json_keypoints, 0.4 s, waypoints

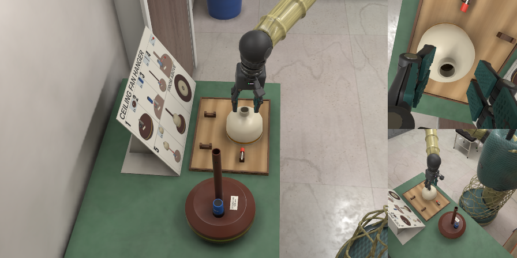R 661 116 171, 12 0 -99, 83 55 10, 52. Camera 176 955 1181, 42 -50 -76, -82 -57 -8
{"arm": {"points": [646.4, 116.0, 290.5, 630.7, 96.0, 167.8, 690.7, 135.3, 174.9]}}

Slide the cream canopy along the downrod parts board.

{"arm": {"points": [673.4, 98.9, 284.1, 642.4, 82.3, 163.9, 706.4, 115.4, 164.4]}}
